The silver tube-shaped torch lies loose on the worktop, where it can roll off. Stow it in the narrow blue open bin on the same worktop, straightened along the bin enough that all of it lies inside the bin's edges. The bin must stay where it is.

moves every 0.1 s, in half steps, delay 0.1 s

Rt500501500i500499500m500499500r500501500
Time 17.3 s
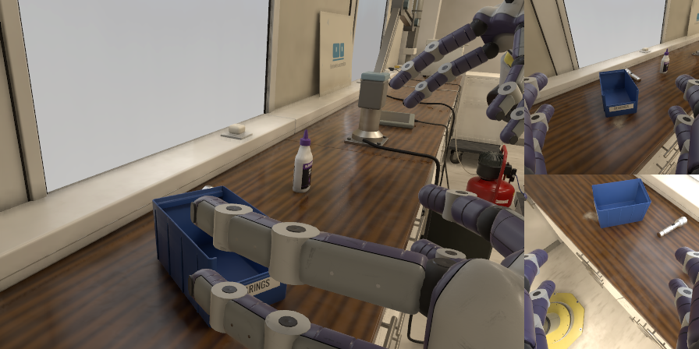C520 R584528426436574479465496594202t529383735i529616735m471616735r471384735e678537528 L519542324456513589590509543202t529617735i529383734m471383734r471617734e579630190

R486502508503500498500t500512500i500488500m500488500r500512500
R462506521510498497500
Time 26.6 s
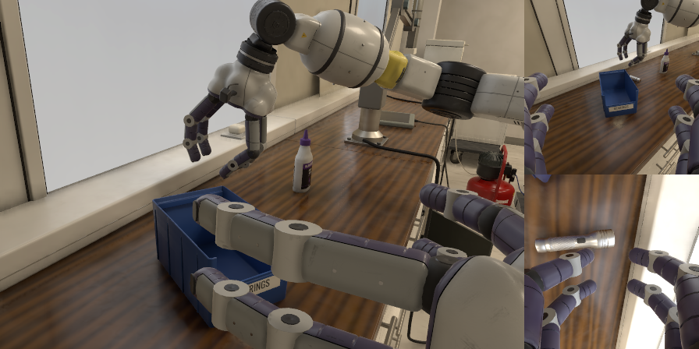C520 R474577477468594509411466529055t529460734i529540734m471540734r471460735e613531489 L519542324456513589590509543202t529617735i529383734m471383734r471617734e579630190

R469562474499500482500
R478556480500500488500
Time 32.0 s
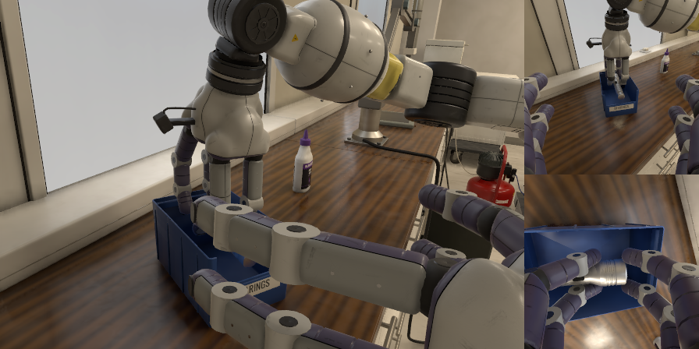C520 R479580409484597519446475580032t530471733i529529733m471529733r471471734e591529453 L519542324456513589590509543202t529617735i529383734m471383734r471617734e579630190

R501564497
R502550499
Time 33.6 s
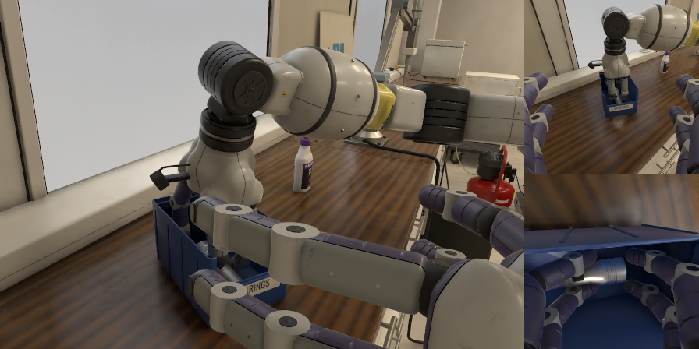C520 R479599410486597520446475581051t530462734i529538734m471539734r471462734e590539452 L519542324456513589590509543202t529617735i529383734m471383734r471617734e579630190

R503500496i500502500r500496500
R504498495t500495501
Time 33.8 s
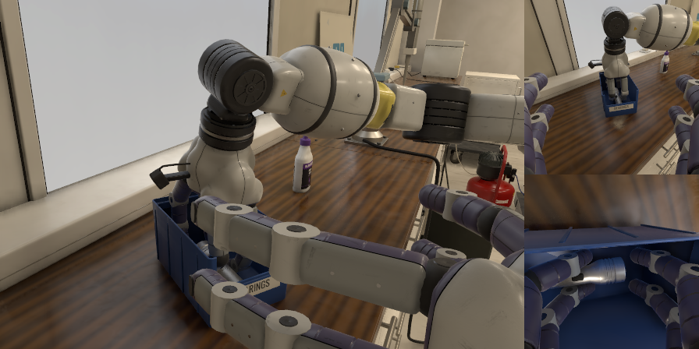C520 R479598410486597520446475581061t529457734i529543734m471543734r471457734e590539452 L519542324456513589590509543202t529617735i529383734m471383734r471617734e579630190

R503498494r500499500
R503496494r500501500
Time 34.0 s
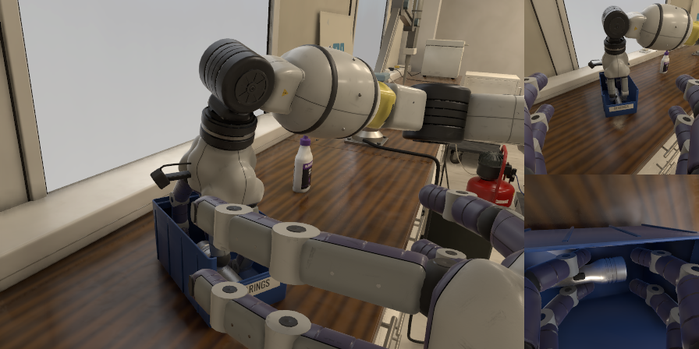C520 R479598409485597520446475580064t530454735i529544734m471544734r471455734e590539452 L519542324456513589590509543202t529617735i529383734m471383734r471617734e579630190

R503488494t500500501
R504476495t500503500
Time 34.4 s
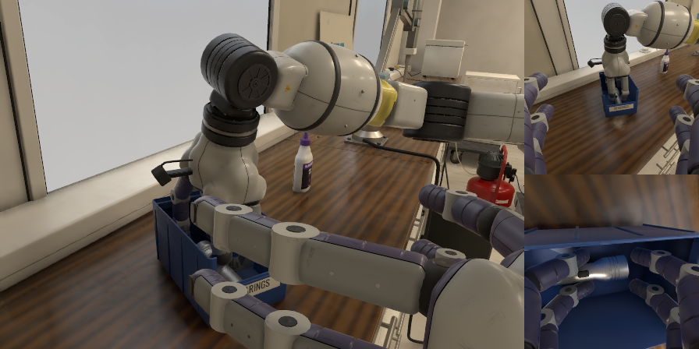C520 R480595408485597521446475580065t529453735i529544734m471544734r471456734e590537452 L519542324456513589590509543202t529617735i529383734m471383734r471617734e579630190

R505420493e498438492
R509412491500500500500e503426496
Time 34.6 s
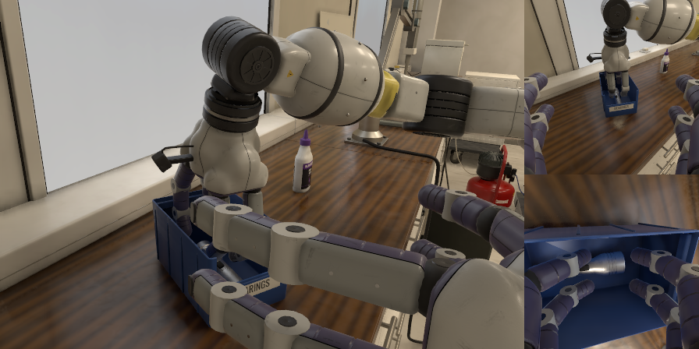C520 R480588407485597520446475580062t529456734i529544734m471544734r471456734e590533452 L519542324456513589590509543202t529617735i529383734m471383734r471617734e579630190

R510404490498500505500e514418513
R514404492494498510500e517436527
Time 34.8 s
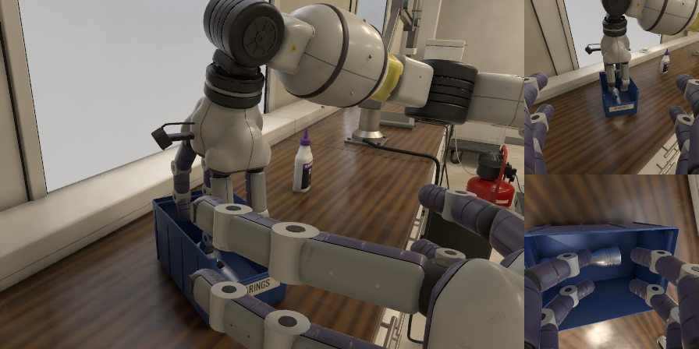C520 R481579406485597521446474580062t529456734i529544734m471544734r471456734e590525451 L519542324456513589590509543202t529617735i529383734m471383734r471617734e580630190

R521406497490498515500e528456551
R532412500489498517500e532474562
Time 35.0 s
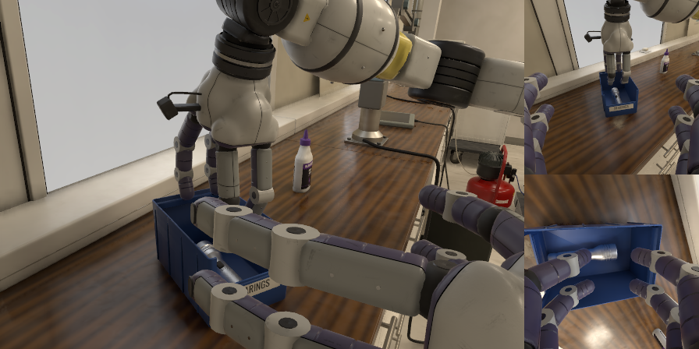C520 R482568405480596520447473580062t529456734i529544734m471544734r471456734e592518454 L519543324456513589590509543202t529617735i529383734m471383734r471617734e579631190

R549420502488498516500e540482572
R558432502489498513500e541486569
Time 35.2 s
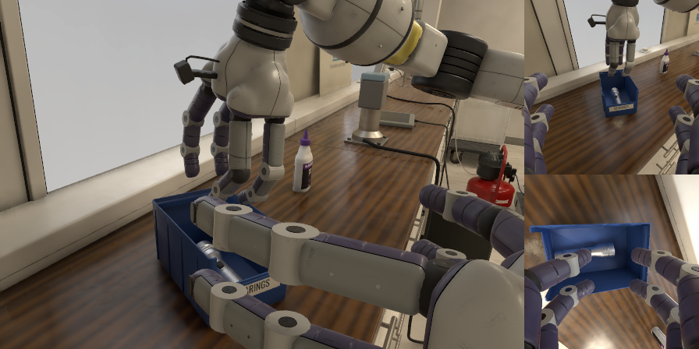C520 R486558405473595516448471581062t529456734i529544734m471544734r471456734e596514461 L519542324457513589590509543202t529617735i529383734m471383734r471617734e579631190

R557444503491498509500e533494555
R548462503493498504500e523498537
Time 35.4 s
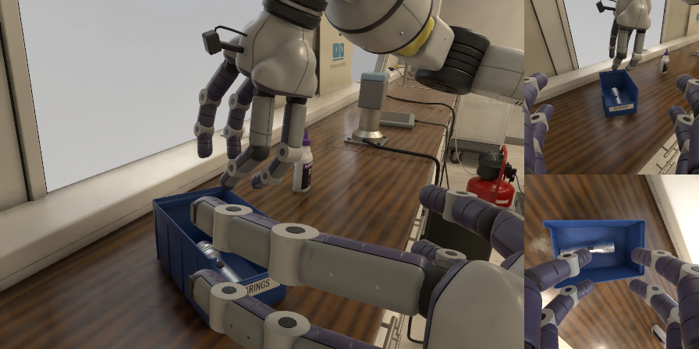C520 R492550405466593513450471581062t529456734i529544734m471544734r471456734e601512469 L519542324457513589590509543202t529617735i529383734m471383734r471617734e579631190

R526482502e511496516
R507498501498500497500
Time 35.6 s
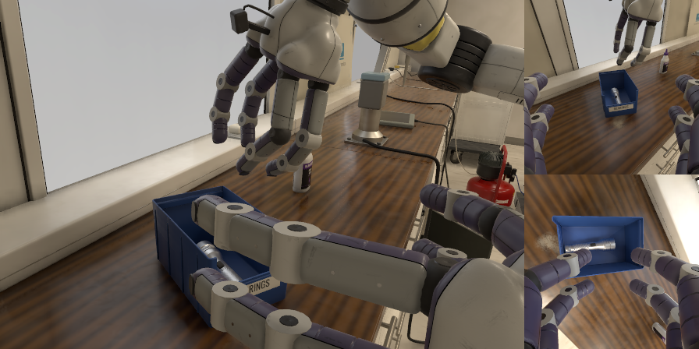C520 R497545405463592511450470582062t529456734i529544734m471544734r471456734e604512474 L519542324457513589590509543202t529617735i529383734m471383734r471617734e579630190

hold
hold
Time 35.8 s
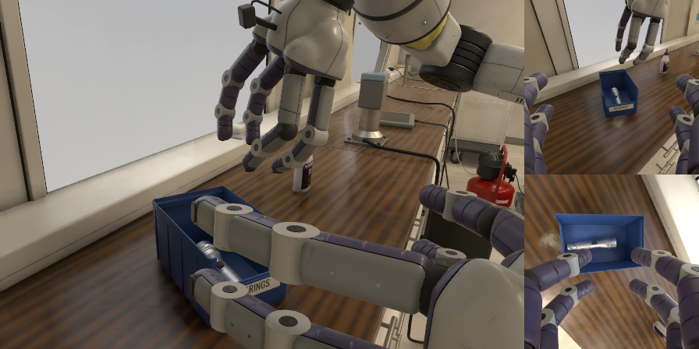C520 R498545405463592510450471582062t529456734i529544734m471544734r471456734e605512475 L519542324456513589590509543202t529617735i529383734m471383734r471617734e579630190

hold
hold
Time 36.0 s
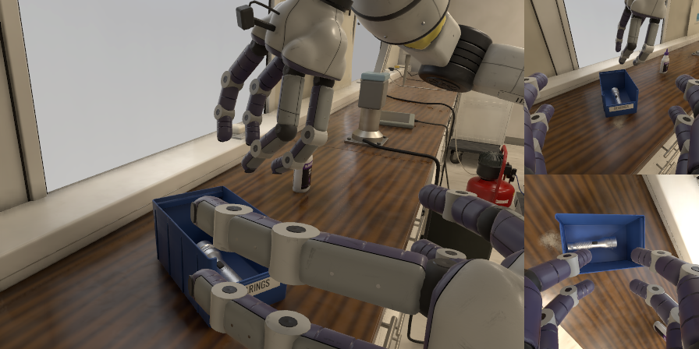C520 R498545405464593510450472582062t529456734i529544734m471544734r471456734e604512475 L519542324456513589590509543202t529617735i529383734m471383734r471617734e579630190

hold
hold
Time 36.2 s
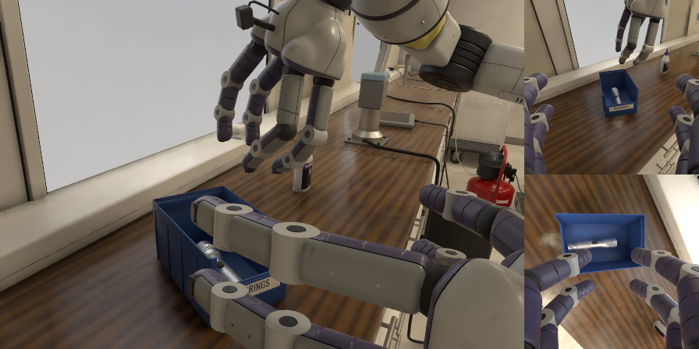C520 R498545405464593510450472582062t529456734i529544734m471544734r471456734e604512474 L519542324456513589590509543202t529617735i529383734m471383734r471617734e579630190

hold
hold
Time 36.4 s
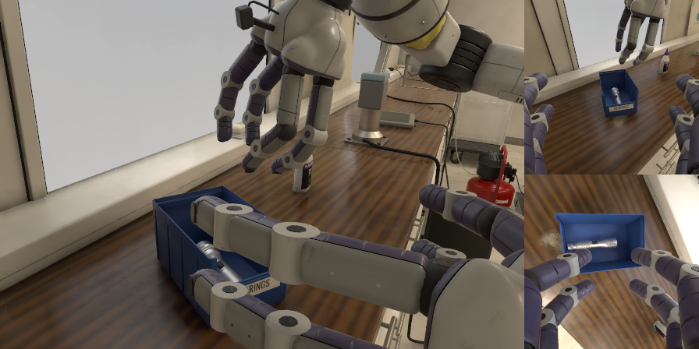C520 R498545405464593510450472582062t529456734i529544734m471544734r471456734e604512474 L519542324456513589590509543202t529617735i529383734m471383734r471617734e579630190

hold
hold
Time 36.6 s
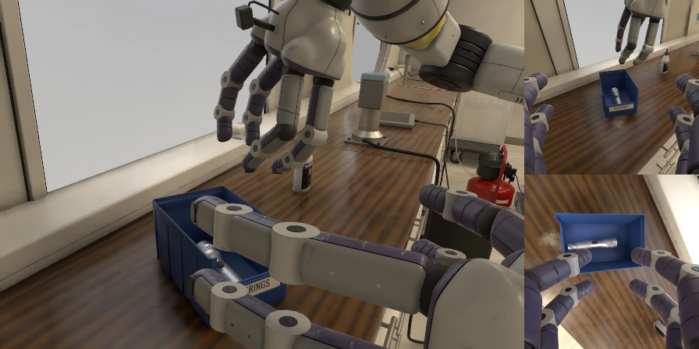C520 R498545405464593510450472582062t529456734i529544734m471544734r471456734e604512474 L519542324456513589590509543202t529617735i529383734m471383734r471617734e579630190

hold
hold
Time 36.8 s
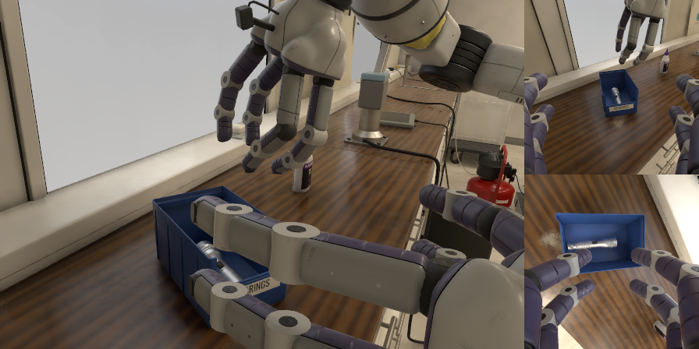C520 R498545405464593510450472582062t529456734i529544734m471544734r471456734e604512474 L519542324456513589590509543202t529617735i529383734m471383734r471617734e579630190

done
